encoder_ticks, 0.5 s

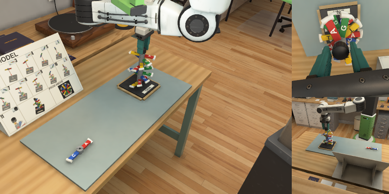R joints -37 81 101 105 -78 -82 -93, 730 -126 1019, 0 0 -100, -39 92 0, 41. Torso joints 563. Base. Camera -176 612 1683, 58 -51 -63, -59 -80 10
1632,2970,3199,3242,1157,1117,992,41,563,0,0,2048

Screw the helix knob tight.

1622,2931,3165,3245,1184,1074,448,41,562,0,0,2048
